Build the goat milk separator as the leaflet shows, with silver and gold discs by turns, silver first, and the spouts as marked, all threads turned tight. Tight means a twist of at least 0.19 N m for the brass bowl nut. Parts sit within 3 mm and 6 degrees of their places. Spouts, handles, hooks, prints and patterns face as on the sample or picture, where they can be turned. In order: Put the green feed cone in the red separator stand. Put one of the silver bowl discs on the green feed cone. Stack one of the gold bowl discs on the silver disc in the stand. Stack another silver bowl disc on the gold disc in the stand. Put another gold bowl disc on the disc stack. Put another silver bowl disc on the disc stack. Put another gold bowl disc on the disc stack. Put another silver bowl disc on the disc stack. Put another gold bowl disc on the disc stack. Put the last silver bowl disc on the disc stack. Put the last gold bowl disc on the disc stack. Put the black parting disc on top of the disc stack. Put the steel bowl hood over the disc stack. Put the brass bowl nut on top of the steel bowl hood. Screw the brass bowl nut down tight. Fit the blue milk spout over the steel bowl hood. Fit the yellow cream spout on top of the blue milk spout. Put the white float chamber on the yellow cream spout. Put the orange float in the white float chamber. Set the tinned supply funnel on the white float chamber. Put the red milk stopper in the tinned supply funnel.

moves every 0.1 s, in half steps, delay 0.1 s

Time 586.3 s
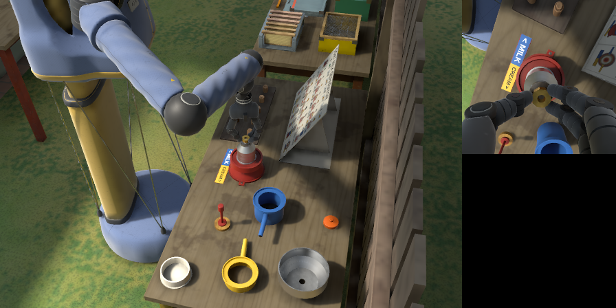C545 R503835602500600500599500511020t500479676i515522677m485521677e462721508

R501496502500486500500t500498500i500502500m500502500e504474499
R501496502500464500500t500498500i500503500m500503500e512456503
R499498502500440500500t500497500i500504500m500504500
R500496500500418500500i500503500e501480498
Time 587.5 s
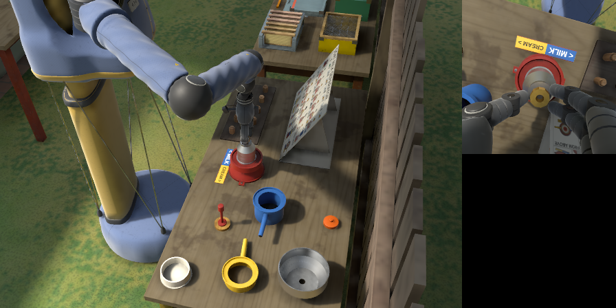C545 R504835602500600500499500600032t500472677i515526678m485526678e466710510

R501496504500402500500
R499498504498402499500e502490499
R499496502498402499500
R499498504500400500500
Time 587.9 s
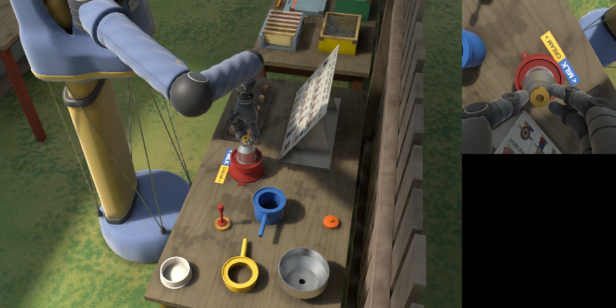C545 R504835602500600500427500569032t500472677i515527678m485527678e468707511

R499496504500400500500e501490502
R497498503500402500500
R499496504500402500500
R496498505500402500500
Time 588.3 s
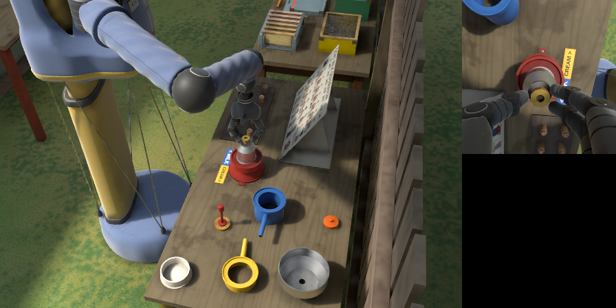C545 R504835602500600500401500513032t500472677i515527678m485527678e468705512

R497498503500404500500
R497498503500404500500
R499496504500402500500
R497496503500402500500
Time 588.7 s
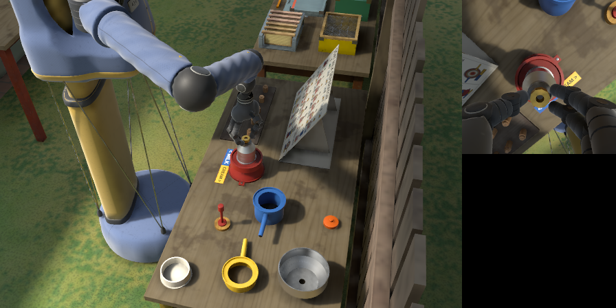C545 R504835603500600500421500439032t500472677i515527678m485527678e469704512

R495498503500402500500e499492498
R495498503500402500500
R497498503500400500500e502488501
R498498501500400500500
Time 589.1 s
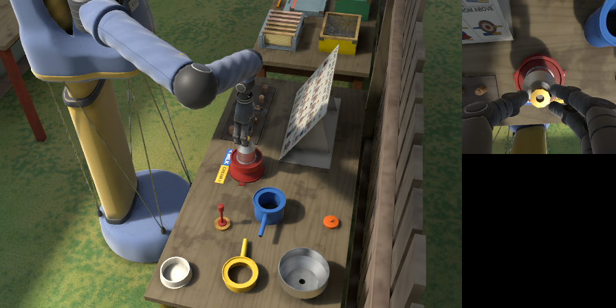C545 R504835603500600500480500402032t500472677i515527678m485527678e470702513

R498498501500400500500
R496498501500402500500e500488500
R498496501500416500500
R498496501500452500500
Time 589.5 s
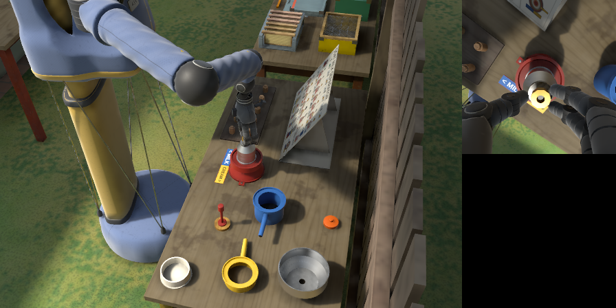C545 R503836603500600500542500409032t500472677i515527678m485527678e470700513

hold
hold
R499498502500504500500t500503499i500498500m500498500
R499498502500506500500t500506499i500496500m500496500
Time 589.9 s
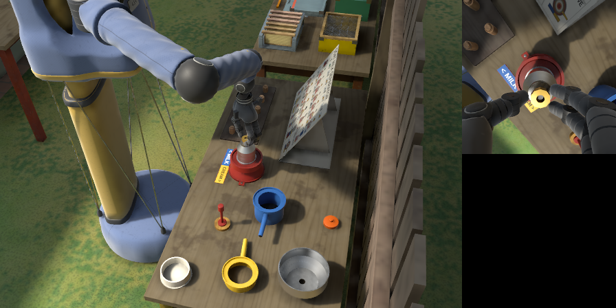C545 R503836602500600500560500420032t500472677i515527678m485527678e471699514

R497496503500506500500t500505500
R497496503500506500500t500504500i500496500m500496500
R498498501500508500500t500498500i500496500m500496500
R499498502500516500500i500501500m500500501
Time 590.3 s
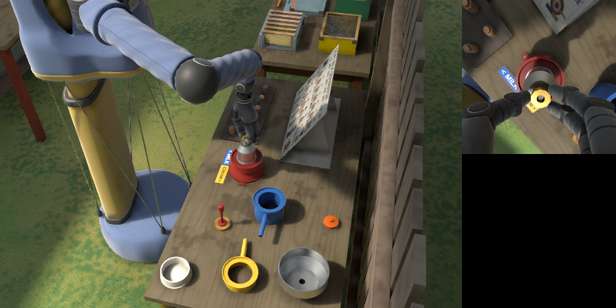C545 R503836603500600500556500417025t500476677i515523678m485523678e470699513

R499498502498538499500t500507498i500497499m500498499
R499498504498564499500t500514496i500493497m500493497
R499498504500584500500t500518494i500489496m500489496e495510495
R499496502501594498500t500515495
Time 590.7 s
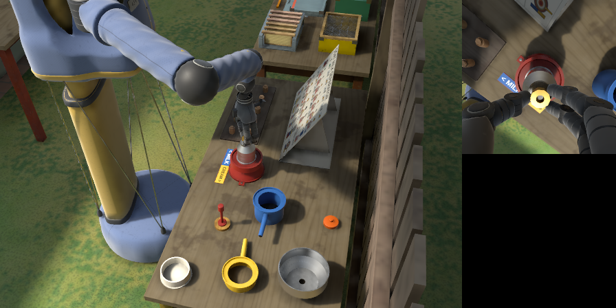C545 R503836603500600500525500403021t500478676i515522677m485521677e470701513

R499496502501598498500i500489497m500490497
R499496502500598500500e491514493
R500496500500598500500
R499496502498598499500
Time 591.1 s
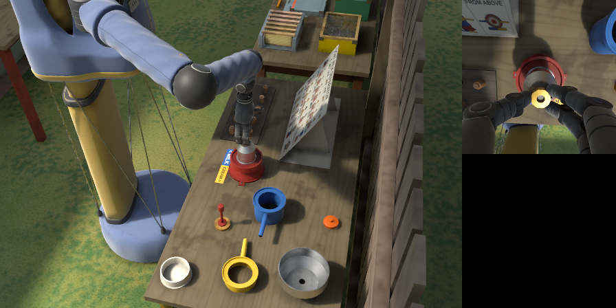C545 R504836603500600500458500409020t500478676i515521677m485521677e469703512

R499496502498600499500e495510495
R499498502500598500500
R498498501500600500500
R498496501500600500500e490512491
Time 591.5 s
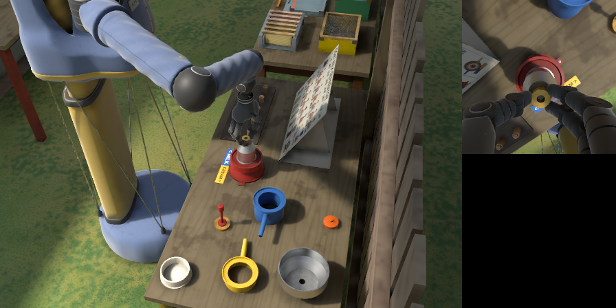C545 R504836602500600500408500460020t500478676i515521678m485521677e468706511

R498496501500598500500
R498496501500598500500
R498496501500600500500e489512493
R496498501498600499500
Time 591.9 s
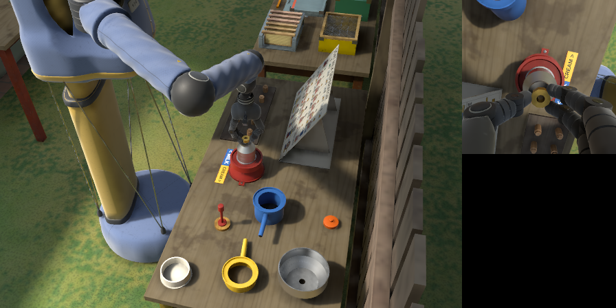C545 R504836602500600500404500530020t500478676i515521678m485521677e467708510

R495498503498598499500
R497496503500598500500e491510493
R495496503500600500500
R495496503500600500500
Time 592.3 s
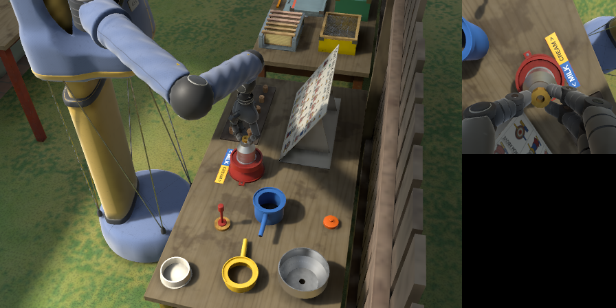C545 R504836602500600500447500585020t500478676i515521678m485520677e466710510

R497498503500598500500e491510493
R497498503501598498500
R496496505501600498500
R496496505500600500500
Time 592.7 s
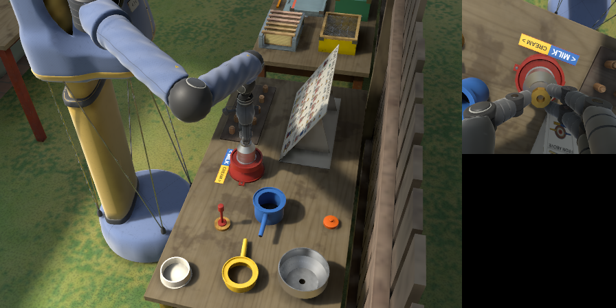C545 R504836601500600500516500599020t500478676i515521678m485520677e464713509

R496498505500598500500e493512496
R496498505500598500500
R498496506500598500500e493504494
R498496506500600500500
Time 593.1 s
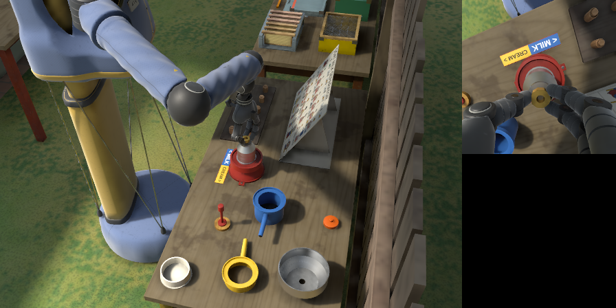C545 R503836602500600500570500571020t500478676i515521678m485520677e464715509

R498496506500600500500
R499498504500578500500
R499498504501540498500
R499496504
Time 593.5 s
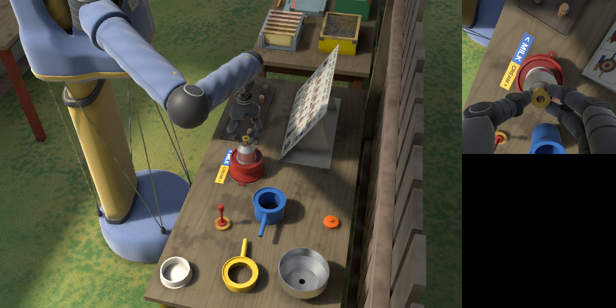C545 R503836602500600500600500509020t500478676i515521678m485520677e463717509

hold
hold
R499496504500496500500t500508497i500495498m500496499e502486501
R499496504500494500500t500501500i500499500m500499500e506474502
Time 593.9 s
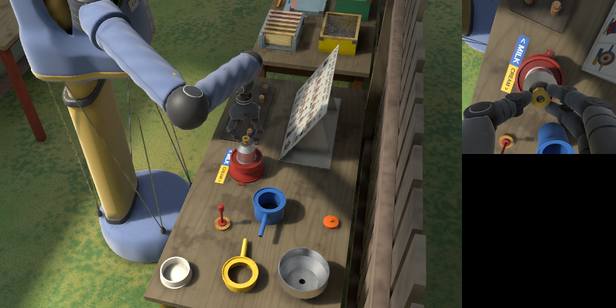C545 R503836602500600500600500507020t500478676i515521678m485520677e463716509

R499496504500492500500t500498500i500501500m500501500e504478501
R499496502500486500500t500497500i500503500m500503500e502482501
R499498502500464500500t500497500i500504500m500504500
R499498502500440500500t500497500i500504500m500504500
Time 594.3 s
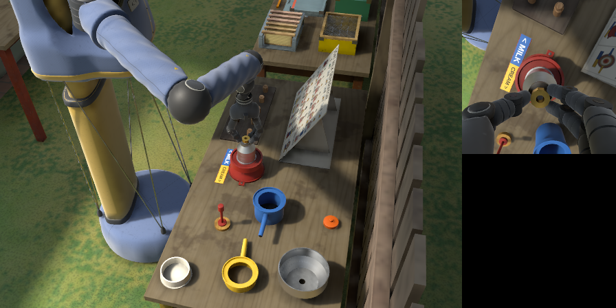C545 R503836602500600500599500516025t500475677i515523678m485523678e465712509

R498498501500418500500m500502500e500490500
R498498499500406500500
R500496500498402499500m500501500
R499496502498402499500t500499500e502492501
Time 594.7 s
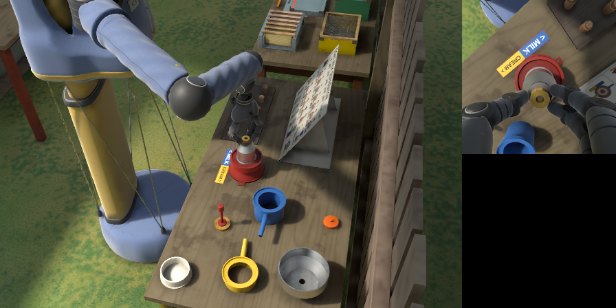C545 R503836602500600500573500569031t500472677i515526678m485525678e466710510

R499496502500400500500i500501500
R499498502500400500500m500501500e500488500
R499498502500400500500
R499496504500400500500e502486501
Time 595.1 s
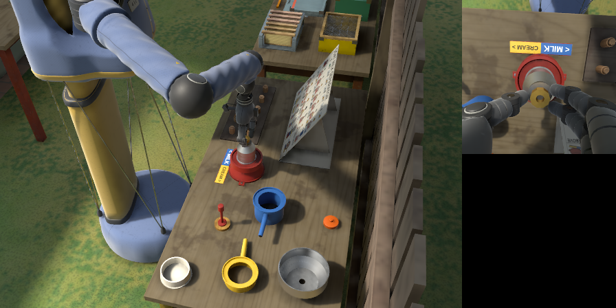C545 R504836602500600500510500600032t500472677i515527678m485526678e467708510

R499498502500400500500
R501496502500400500500
R499498504498400499500e505488504
R499498504498402499500
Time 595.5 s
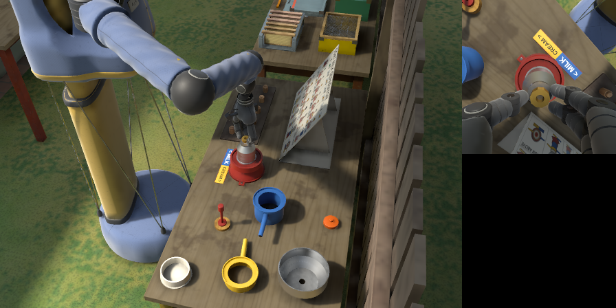C545 R504836602500600500441500581033t500472677i515527678m485527678e468705511

R499496504500404500500e495504496
R499498504500404500500
R497498503500402500500
R497498503500402500500e502488501
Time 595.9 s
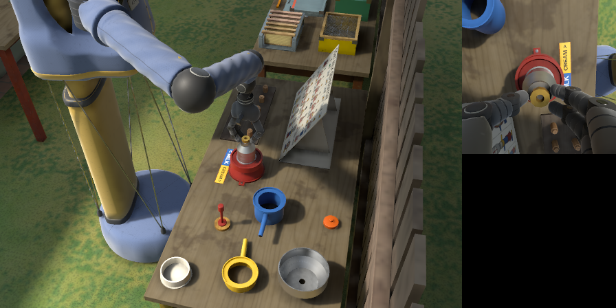C545 R504836602500600500406500533033t500472677i515527678m485527678e468705511

R499496504500402500500
R498496506500400500500
R496496505500400500500e504486501
R497496503500400500500
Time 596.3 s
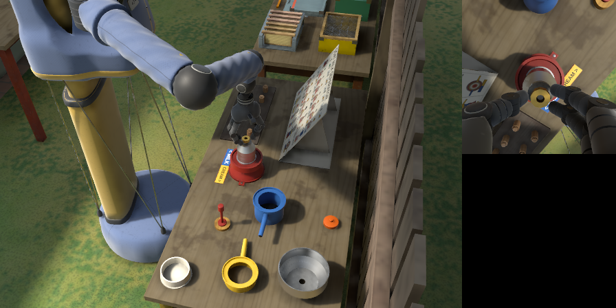C545 R504836603500600500411500455033t500472677i515527678m485527678e470702513

R498496501500400500500
R498496501500400500500
R497498503500402500500e503488503
R495498503500402500500
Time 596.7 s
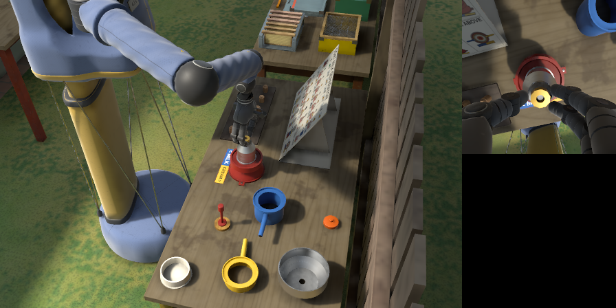C545 R504836603500600500463500407033t500472677i515527678m485527678e471699514

R495498503500400500500
R496496501500400500500e501486502
R498496501500400500500
R498496501500414500500
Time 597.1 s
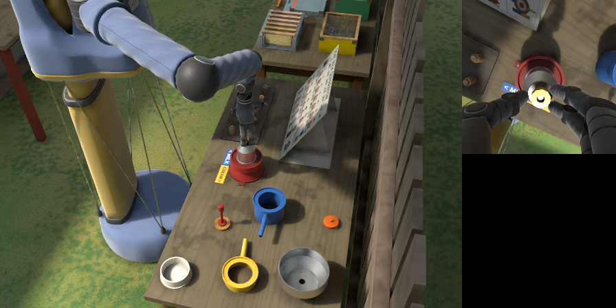C545 R503836603500600500533500406033t500472677i515527678m485527678e472696515

R498498501500452500500
hold
hold
hold
